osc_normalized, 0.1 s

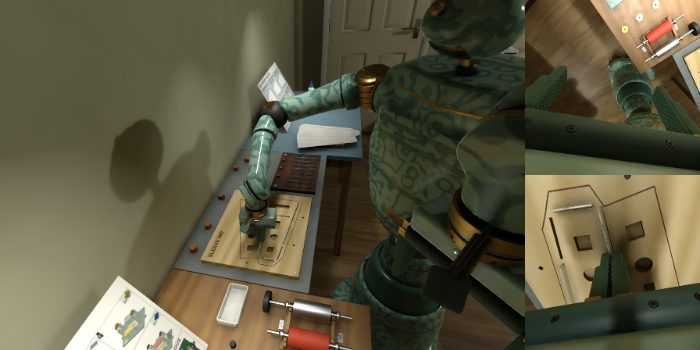R 474 -220 43, 0 0 -100, 83 -56 0, 2. L 451 291 443, 0 0 -100, 0 -100 0, 110. Base. Camera 678 357 762, -30 -74 -60, -90 43 -8

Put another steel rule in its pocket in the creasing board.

[0.001, -0.002, -0.019, 0.000, 0.000, 0.000, 1.00, 0.000, 0.000, 0.000, 0.000, 0.000, 0.000, -1.00, 0.000, 0.000, 0.000]
